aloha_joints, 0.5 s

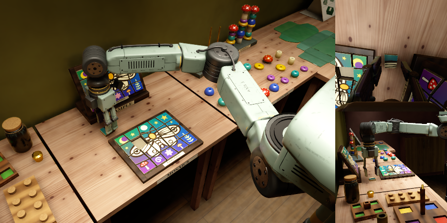R joints 33 96 -88 91 96 -92 -37, 763 122 734, 0 -1 -100, 100 9 0, 48. Torso joints 506. Base. Camera 151 433 1418, 52 -51 -69, -68 -73 3
[0.575, 1.674, -1.533, 1.593, 1.671, -1.610, -0.637, 0.40, 0.506, 0.000, 0.000, 0.000]

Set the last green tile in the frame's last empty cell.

[0.579, 1.665, -1.569, 1.603, 1.661, -1.573, -0.653, 0.40, 0.506, 0.000, 0.000, 0.000]
